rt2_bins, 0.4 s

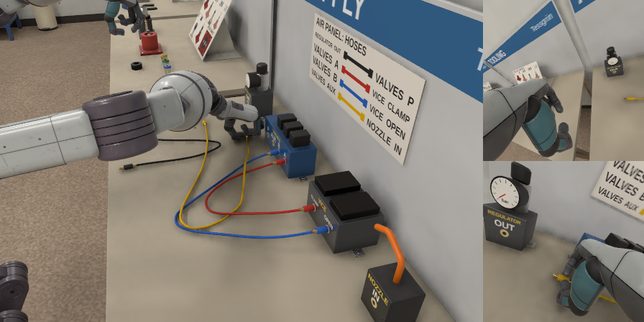R 963 39 0, 19 12 -97, 94 -32 15, 0, tips 24 43 132, 27 70 135, 9 54 87. L 677 377 282, 0 0 -100, -90 -44 0, 13, tips 24 -35 133, 26 -82 135, 8 -54 93. Base. Camera 515 -1001 678, 31 77 -56, 92 -38 -1

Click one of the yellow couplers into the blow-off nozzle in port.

0 125 128 142 128 128 128 255 128 128 128 128 128 128 128 128 125 128 128 128 128 128 128 226 128 128 128 128 128 128 128 128 128 128 128 128
